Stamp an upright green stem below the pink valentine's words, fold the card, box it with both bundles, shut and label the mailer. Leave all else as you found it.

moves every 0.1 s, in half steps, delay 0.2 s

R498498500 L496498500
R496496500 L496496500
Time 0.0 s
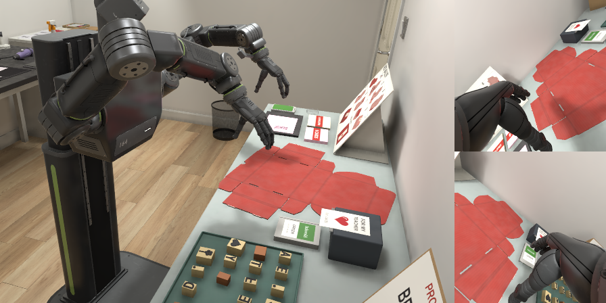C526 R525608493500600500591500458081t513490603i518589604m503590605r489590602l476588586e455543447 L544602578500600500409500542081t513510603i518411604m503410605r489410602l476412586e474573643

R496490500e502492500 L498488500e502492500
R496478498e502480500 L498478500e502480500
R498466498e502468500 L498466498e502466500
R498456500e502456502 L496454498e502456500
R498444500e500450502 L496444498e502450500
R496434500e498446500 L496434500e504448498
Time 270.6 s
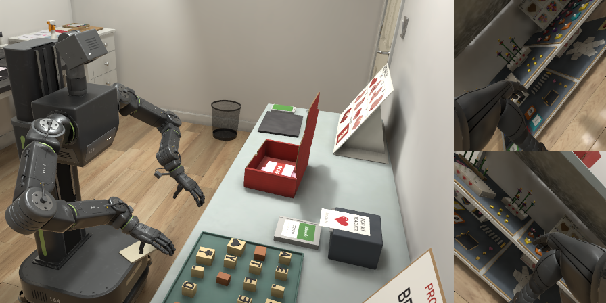C526 R456722511527596494594473480081t512481600i518597600m503597601r489598598l476594581e386651461 L473724591503600498411504546081t512521597i518401598m503400599r489399596l477405580e443676678

L500502500
hold
hold
hold
L475532507500504500500
L451564512500508500500
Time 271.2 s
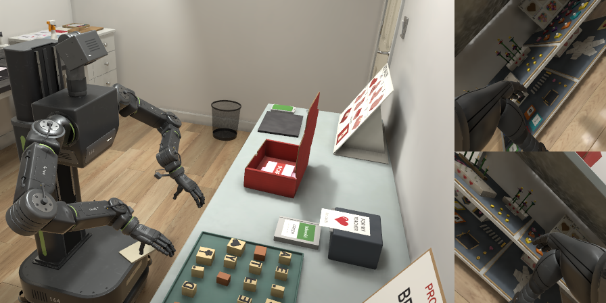C526 R456723511527596494594473480081t512481600i518597600m503597601r489598598l476594581e386651461 L473725591503600498411504546081t512521597i518401598m503400599r489399596l477405580e443677678

L434588517500512500500
L428596519500514500500
L424598518500514500500
L422598518500514500500e457526510
L418594513500514500500e458526506
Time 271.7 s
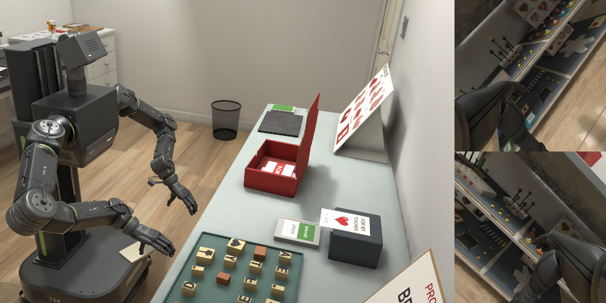C526 R456723511527596495594473480081t512481600i518597600m503597601r489598598l476594581e386651461 L464737593503600498414504551081t512521597i518401598m503400599r489399596l477405580e437681680

L413588510500514500500e459528501
L407584508500514500500
L402578505498512501500
L399574502498512501500
L398572500500510500500
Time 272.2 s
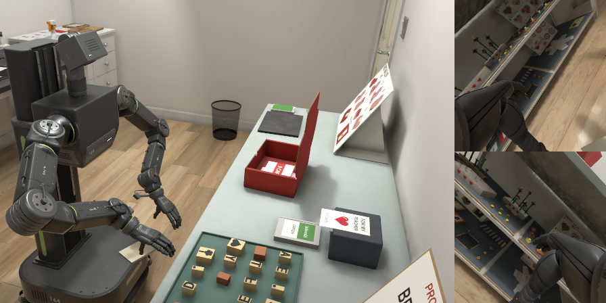C526 R456723511527596495594473480081t512481600i518597600m503597601r489598598l476594581e386652461 L448757595503600498420503559081t512521597i518401598m503400599r489399596l477405580e428687681

L398570498500512500500e449534481
L402566499500510500500e453530480
L427548500
L460526499500504500500
hold
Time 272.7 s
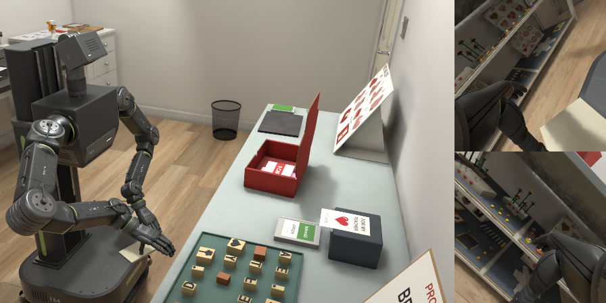C526 R456723511527596495594473480081t512481600i518597600m503597601r489598598l476594581e386651461 L427772595503600498425504566081t512521597i518401598m503400599r489399596l477405580e417694678

hold
hold
hold
L496516501501500502500t500505497i500495497m500496497r500496497l499495495
L490534503
L486546502t500503497m500496497
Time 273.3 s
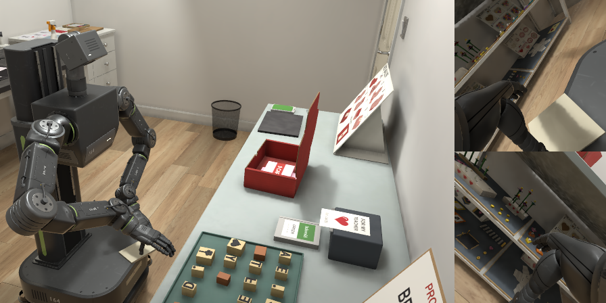C526 R456723511527596495594473480081t512481600i518597600m503597601r489598598l476594581e386651461 L422775595503600498426504567081t512521597i518401598m503400599r489399596l477405580e414695677

L484550503502500501500
L486552502502498501500l499497497
L486550502503498503500
L488534501l499497497
L494518502
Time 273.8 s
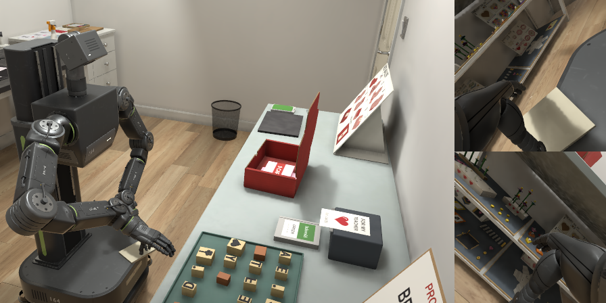C526 R456723511527596495594473480081t512481600i518597600m503597601r489598598l476594581e386651461 L420784595502600499426502567081t513526594i518396595m503395596r489395593l476402578e411698673

hold
hold
hold
L500510500
L500522500
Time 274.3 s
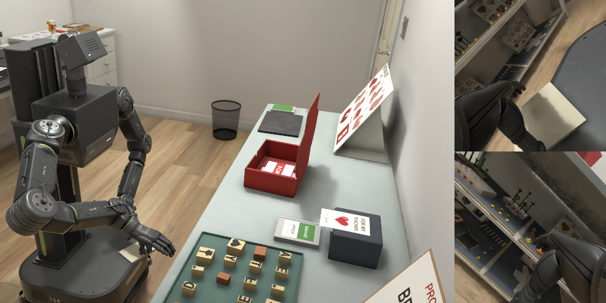C526 R456723511527596495594473480081t512481600i518597600m503597601r489598598l476594581e386651461 L418788595500600500425500566081t513526594i518396595m503395596r489395593l476399575e410700671

L498530501e499510484
L498530501
R500498500 L500522500
hold
hold
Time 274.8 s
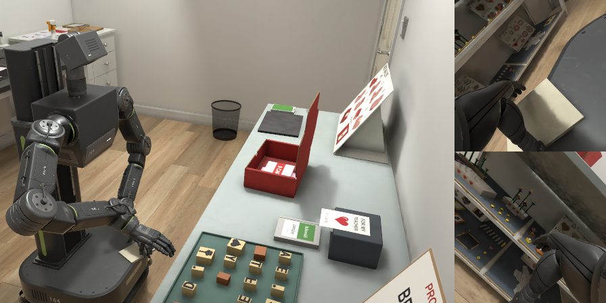C526 R456723511527596495594473480081t512481600i518597600m503597601r489598598l476594581e386651461 L418793595500600500425501566081t513525594i518396595m503395596r489395593l476399575e410701669

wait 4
L499498498
hold
hold
L500500500
hold
hold
Lt500497502i500506504m500506504r500506504l501505505
hold
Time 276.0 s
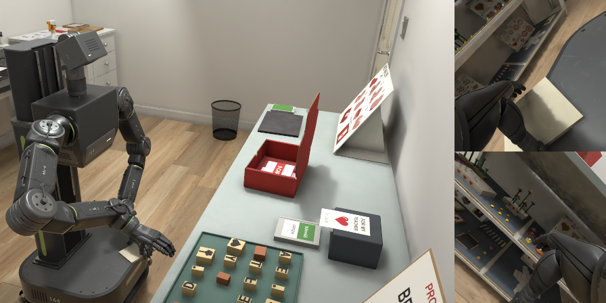C526 R456723511527596495594473480081t512481600i518597600m503597601r489598598l476594581e386651461 L419794595500600500425500566081t513525594i518396595m503395596r489395593l476399575e410702668

Lt500497502i500506504m500505504r500505504l501505504
Lt500498502i500506503m500505503r500505503l500505504
Lt500498502i500506503m500505503r500506503l500504503
Lt500497502i500505503m500506503r500506503l500505504
Lt500496502m500507503r500505503l500505503
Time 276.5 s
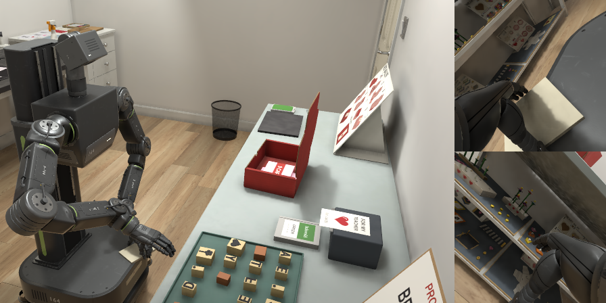C526 R456723511527596495594473480081t512481600i518597600m503597601r489598598l476594581e386651461 L419794595500600500425501566081t513521597i518404600m503401601r489403598l477407582e410702668

Lt500495502i500504502m500507503r500504502l500505503
Lt500496502i500505502m500508503r500505501l500504502
Lt500496502i500505502m500508503r500505501l500501501
Lt500501500i500499500m500508503r500501500
Lm500508503
Lm500509502l500502501
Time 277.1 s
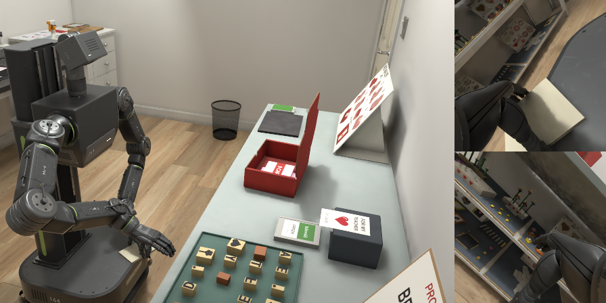C526 R456723511527596495594473480081t512481600i518597600m503597601r489598598l476594581e386651461 L419794595501600499425501566081t513516600i518409603m503403603r489411602l477414586e409702668

Ll500503502
hold
Ll499500500
Ll500503502
Ll500504502
Lt500494502i500504502m500504501r500502501l500498499
Lt500490503i500506502m500505501
Lt500490503i500506502
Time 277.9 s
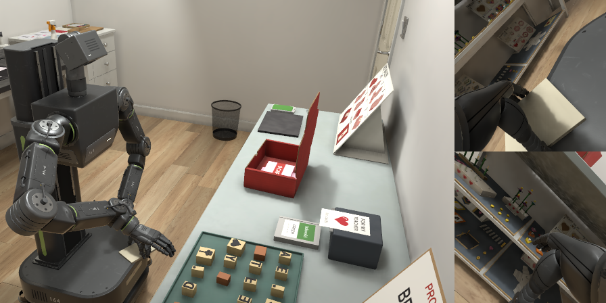C526 R456723511527596495594473480081t512481600i518597600m503597601r489598598l476594581e386651461 L419793595501600499425502566081t513517600i518408603m503404603r489411602l477419589e409702668

Li500506502m500506501
Lt500493502
Lr501503501
Lm500503501
hold
L501502502
L499494502
L499482502
L499470502500500500500
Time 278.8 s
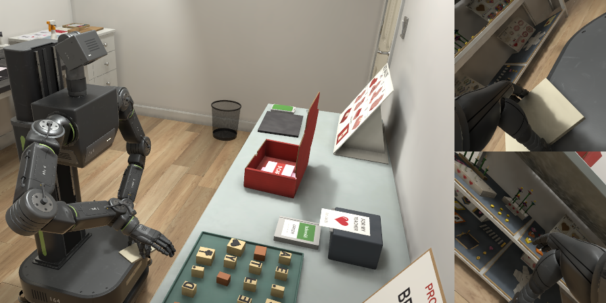C526 R456723511527596495594473480081t512481600i518597600m503597601r489598598l476594581e386651461 L419793595501600499425501566081t513514601i518408603m503406603r490410602l476415587e410702668

L502462501t498495501m500501500r500503501
L512450499499498498500
L524438495499496498500
L535428492498494499500t500494501i500501500m500502501r500499500l500501500e528478523
L543424490498492499500t501503500i500498499m500500501r500500499l500502501e533478522
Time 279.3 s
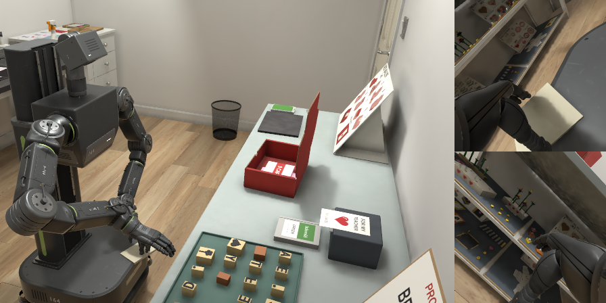C526 R456723511527596495594473480081t512481600i518597600m503597601r489598598l476594581e386651461 L419786595501600499425501566081t512509603i518416606m503409604r490412603l476415587e411700672

L548420486498492499500t501501501i500500499m500502501r500503499l500499500
L551420483499490498500i500499499m500503501l500498499
L557420475499490498500t500497501i500498499m500504501r500505500l500501500
L561420468499488498500t500497501i500497498m500506500r500505500l500504502
L562428461499488498500t500497501i500496498r500505500l500505502
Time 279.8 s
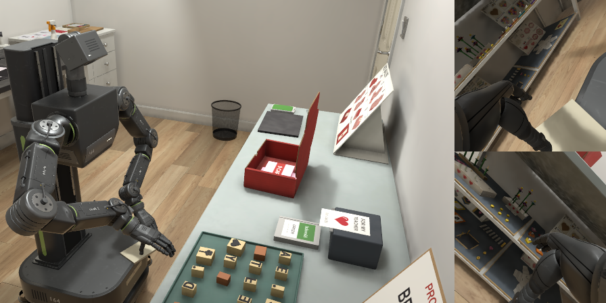C526 R456723511527596494594473480081t512481600i518597600m503597601r489598598l476594581e386651461 L429770592502600498421503561080t513509604i517421607m503412605r490415602l477416588e416696676

L544450471t500494500i500492498m500505500r500505500l500505502
Lt500495500m500506500r500505500l500505502
Lt500496499r500505500l499505501
L502498499t500496500m500505500r500505500l499504500
Lt500495500m500505500r500505500l500503500
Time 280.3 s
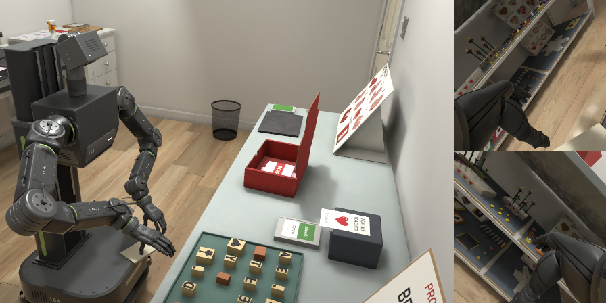C526 R456723511527596495594473480081t512481600i518597600m503597601r489598598l476594581e386651461 L438759587503600498418503557072t513502605i517414605m503421605r490424602l477425592e422695674

Lt500494500m500505500r500505500l500504500
Lt500495500m500505500r500505500l500504500
Lt500495500m500505500r500505500l500504500
Lt500495500m500505500r500505500l500504500
Lt500495500m500505500r500505500l500504500
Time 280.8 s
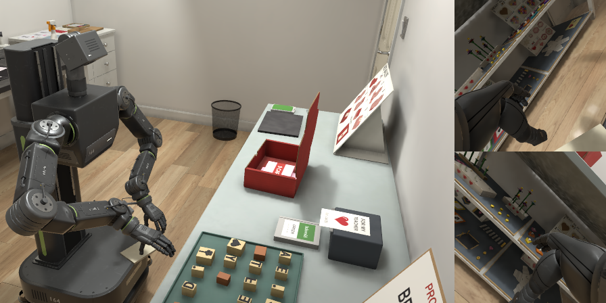C526 R456723511527596495594473480081t512481600i518597600m503597601r489598598l476594581e386651461 L439759587503600498418503557061t513495604i517413605m503428605r490432602l477433592e422695674

Lt500495500m500505500r500505500l500504500
Lt500495500m500505500r500505500l500504500
Lt500496500m500505500r500505500l500504500
Lt500496500m500505500r500505500l500504500
Lt500496500m500505500r500505500l500505500
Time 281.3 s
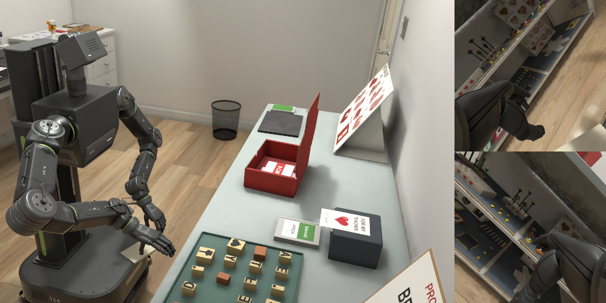C526 R456723511527596495594473480081t512481600i518597600m503597601r489598598l476594581e386651461 L439759587503600498418503557050t513487604i517413605m503436605r490439602l477439592e422695674

Lt500496500m500505500r500505500l500505500
Lt500496500m500505500r500505500l500506500
Lt500496500m500505500r500505500l500506500
Lt500496500m500505500r500505500l500506500
Lt500496500m500505500r500505500l500506500
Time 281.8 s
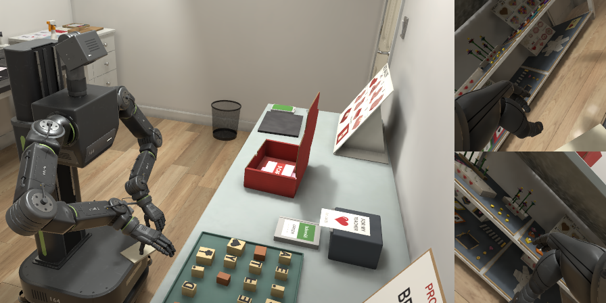C526 R456723511527596495594473480081t512481600i518597600m503597601r489598598l476594581e386651461 L439759587503600498418503557040t513482604i517413605m503444605r490447602l477447592e422695674

Lt500496500m500505500r500505500l500506500
Lt500496500m500505500r500505500l500505500
Lt500496500m500505500r500505500
Lt499496500m500505500
Lt499496500m500505500
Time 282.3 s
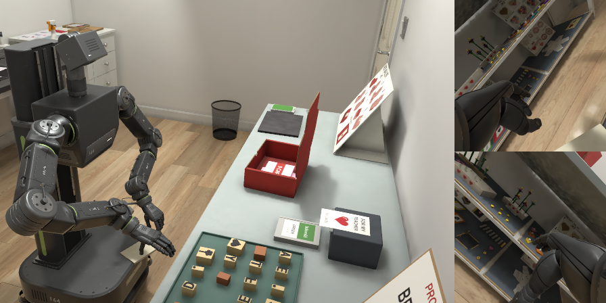C526 R456723511527596495594473480081t512481600i518597600m503597601r489598598l476594581e386651461 L439759587503600498418503557031t513476605i517413605m503452605r490455602l477456592e422695674

Lt500496500m500504500
Lt500495500
Lt500495500
Lt500495500
Lt500495500
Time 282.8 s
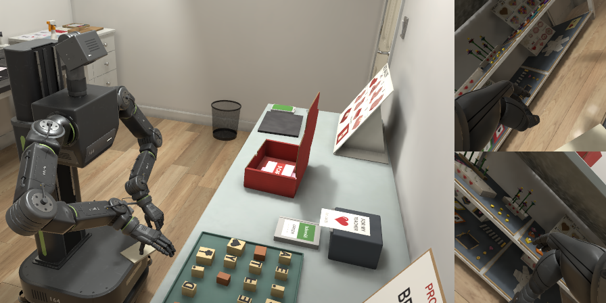C526 R456723511527596495594473480081t512481600i518597600m503597601r489598598l476594581e386651461 L439759587503600498418503557021t513469605i517413605m503458605r490458602l477456592e422695674

Lt500499499i500501500r499491500l499493500
Lt500495498i500504501m500502499r500484500l500484500
Lt500498500i500503500m500501500r500502500l500499500
Li500505500r500505500l501507499
Ll501508499
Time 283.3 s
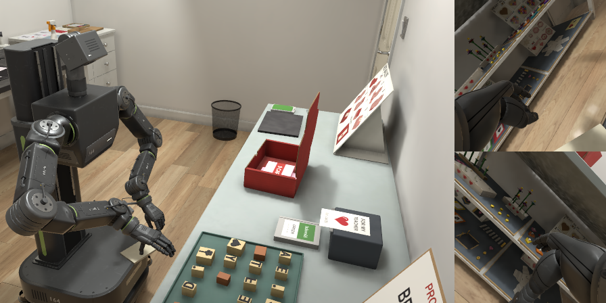C526 R456723511527596495594473480081t512481600i518597600m503597601r489598598l476594581e386651461 L439759587503600498418503557014t513464604i517416606m503458605r489447602l476446592e422695674

Li500504500r500504499l500504499
Li500504500l500502500
Li500504500r500503500
Li500504500
Li500504500
